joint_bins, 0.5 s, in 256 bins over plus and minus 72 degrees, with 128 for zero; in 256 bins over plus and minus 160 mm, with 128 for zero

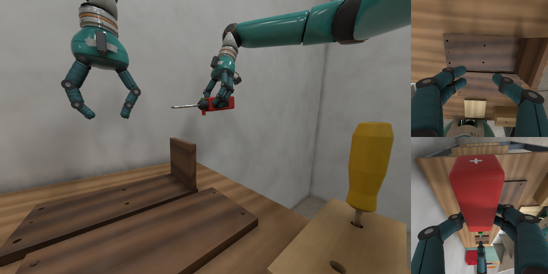R joints 117 88 -77 83 124 -92 -156, 529 -321 248, -1 37 -93, -100 -2 0, 35, tips 0 -26 145, 12 26 147, -12 26 146. L joints 127 30 -73 70 -78 98 -21, 529 -47 214, 0 0 -100, 1 -100 0, 44, tips 0 31 145, 12 -30 147, -12 -30 146. Torso joints 395. Base. Camera 174 -51 201, 82 -56 -14, -56 -83 0

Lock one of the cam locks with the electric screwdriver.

128 128 128 129 128 128 129 41 128 128 128 128 128 128 128 128 128 128 129 128 129 128 128 128 88 128 128 128 128 128 128 128 128 128 128 127 81 128
